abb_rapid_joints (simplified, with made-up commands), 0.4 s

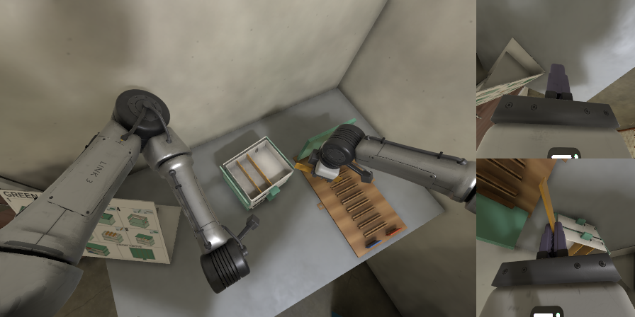R joints 87 31 -115 96 84 -64 -20, 516 -147 194, -1 0 -100, -100 6 1, 2. L joints 75 12 -120 138 56 -94 95, 223 70 199, 15 19 -97, -60 -77 -24, 0. Torso joints 591. Base. Head 17 66. Camera 217 18 817, 39 12 -91, 30 -95 0
T_ROB_R: MoveAbsJ [86.6,30.7,-115.3,95.6,84.3,-63.5,-19.8], v10, fine, tool0;
T_ROB_R: g_MoveTo 2.2;
T_ROB_L: MoveAbsJ [75.4,12.0,-120.3,138.4,56.3,-94.3,95.4], v10, fine, tool0;
T_ROB_L: g_MoveTo 0.0;
Set_torso [590.8];
Set_base [0.0,0.0,0.0];
Set_head [17.3,65.8];

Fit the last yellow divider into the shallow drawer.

T_ROB_R: MoveAbsJ [85.0,17.9,-112.4,87.4,86.3,-66.0,1.1], v300, fine, tool0;
T_ROB_R: g_MoveTo 0.1;
T_ROB_L: MoveAbsJ [75.7,12.0,-119.9,138.7,56.7,-94.5,95.5], v10, fine, tool0;
Set_torso [587.3];
